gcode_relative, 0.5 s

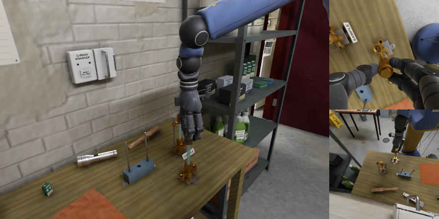R 493 -495 1043, -1 0 -100, -73 69 1, 15, tips 0 -20 176, 15 18 178, -15 17 177. Base. Camera 250 100 1415, 46 -80 -39, -87 -48 -3

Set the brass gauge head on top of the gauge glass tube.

G91 G1 X1.3 Y0.0 Z-7.4 A0.0 B0.0 C0.0 S0.5
